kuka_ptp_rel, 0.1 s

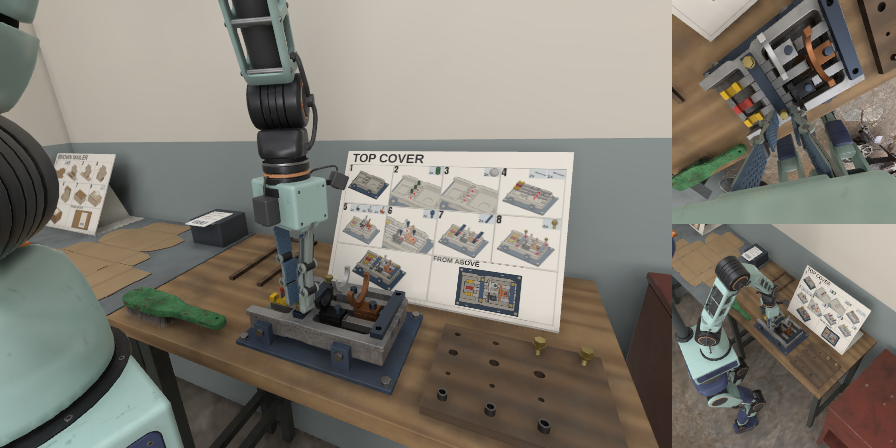R joints 29 21 41 137 -28 30 -143, 343 50 82, -1 0 -100, -3 -100 0, 22. Torso joints 383. Base. Camera 53 -311 360, 68 64 -34, 67 -74 -6

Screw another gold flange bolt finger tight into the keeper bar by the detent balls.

PTP_REL {A1 -0.09, A2 -0.36, A3 0.16, A4 0.52, A5 -0.71, A6 -0.64, A7 -1.09}
GRIP(8.1)
